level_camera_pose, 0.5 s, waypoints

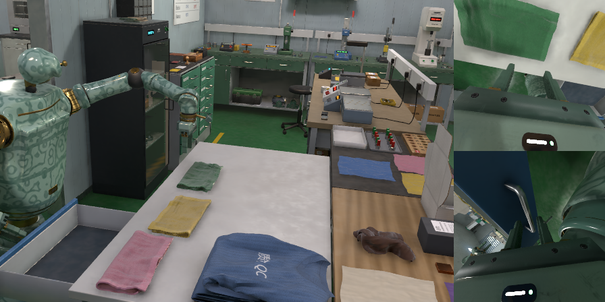R -707 873 1411, 77 58 27, -62 77 13, 30. L -138 633 1787, -1 100 -1, -21 -1 -98, 60. Base. Camera 1599, 2 34 94, 100 -5 0
R323718603577558527438577513030 L465658697499600499479499402060 B500500500

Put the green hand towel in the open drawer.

R323696588593531520467594507030 L470664702499600499479499402060
